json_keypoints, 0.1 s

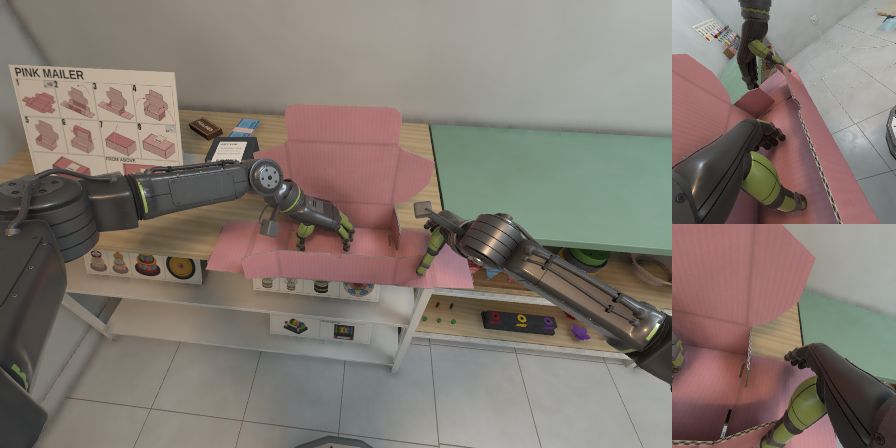R 531 -131 41, 11 31 -94, 96 -26 2, 96, tips 11 -18 120, 21 106 124, 4 106 125, -12 107 122, -28 105 102. L 523 87 17, 1 -2 -100, -19 98 -2, 85, tips 15 3 124, 21 -96 125, 3 -96 125, -12 -96 122, -28 -97 106. Base. Head 7 48. Camera 96 8 573, 66 8 -74, 12 -99 0
{"right": {"points": [517.6, -168.7, 154.5, 474.6, -115.9, 40.0, 586.5, -146.3, 42.6], "thumb": [10.8, -18.4, 120.3], "index": [21.0, 105.8, 124.1], "middle": [3.7, 106.0, 125.1], "ring": [-12.4, 106.9, 122.0], "little": [-28.1, 104.6, 102.0]}, "left": {"points": [521.4, 89.1, 136.8, 513.4, 138.3, 15.8, 532.9, 35.5, 18.0], "thumb": [15.2, 3.3, 124.0], "index": [21.4, -96.1, 125.1], "middle": [2.6, -96.5, 124.9], "ring": [-12.4, -96.0, 121.7], "little": [-27.7, -97.0, 106.0]}, "base": [0.0, 0.0, 0.000], "head": [0.120, 0.840]}

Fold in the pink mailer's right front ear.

{"right": {"points": [522.2, -138.9, 152.9, 473.8, -99.7, 35.7, 585.9, -117.1, 38.5], "thumb": [16.3, -10.0, 123.9], "index": [21.0, 105.7, 124.1], "ring": [-12.7, 106.6, 121.3], "little": [-28.0, 104.9, 102.3]}, "left": {"points": [518.5, 89.9, 118.7, 508.1, 140.4, -1.6, 527.4, 37.9, -1.0], "thumb": [16.7, -0.3, 124.8], "index": [21.3, -96.3, 125.0], "middle": [2.3, -102.6, 126.3], "ring": [-12.3, -96.2, 121.7]}}
